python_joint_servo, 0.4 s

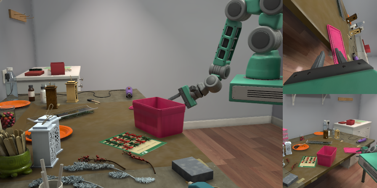R joints 19 -12 95 88 -34 -43 -117, 504 9 758, 86 14 -50, 51 -13 85, 42. Torso joints 512. Camera 59 1365 1109, 39 -90 -19, -92 -40 -1
arm.servo_j([0.324, -0.215, 1.663, 1.538, -0.590, -0.747, -2.047])
arm.gripper.move(0.042)
torso.move(0.512)

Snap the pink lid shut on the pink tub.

arm.servo_j([0.231, -0.144, 1.572, 1.470, -0.444, -0.724, -1.862])
